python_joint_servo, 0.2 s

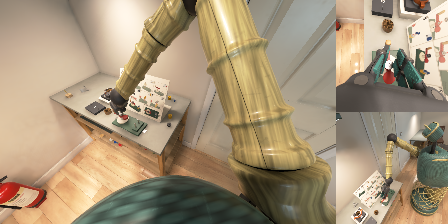R joints 133 -3 40 110 64 23 100, 716 199 116, 50 32 -80, 55 -84 1, 21. Torso joints 584. Base. Camera 130 -16 634, 69 -14 -71, -20 -98 0
arm.servo_j([2.313, -0.058, 0.706, 1.921, 1.114, 0.404, 1.749])
arm.gripper.move(0.021)
torso.move(0.584)
base.move(0.000, 0.000, 0.000)

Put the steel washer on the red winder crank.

arm.servo_j([2.299, -0.055, 0.709, 1.920, 1.096, 0.413, 1.758])
arm.gripper.move(0.011)
